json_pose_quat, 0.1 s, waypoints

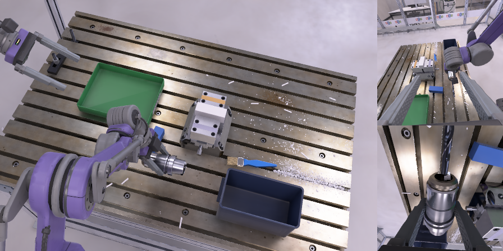R 513 -206 124, -1 -42 -91, 100 -1 -1, 53. L 559 50 426, 5 -87 -49, -100 -4 -2, 80. Camera 81 -365 1168, 49 10 -87, 27 -96 4
{"right": {"position": [0.513, -0.206, 0.124], "rotation": [0.150, 0.694, 0.687, -0.155], "gripper": 0.053}, "left": {"position": [0.559, 0.050, 0.426], "rotation": [0.340, 0.620, -0.603, 0.370], "gripper": 0.080}}

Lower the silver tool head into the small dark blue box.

{"right": {"position": [0.508, -0.243, 0.184], "rotation": [0.158, 0.689, 0.690, -0.158], "gripper": 0.043}, "left": {"position": [0.558, 0.050, 0.426], "rotation": [0.341, 0.620, -0.603, 0.369]}}
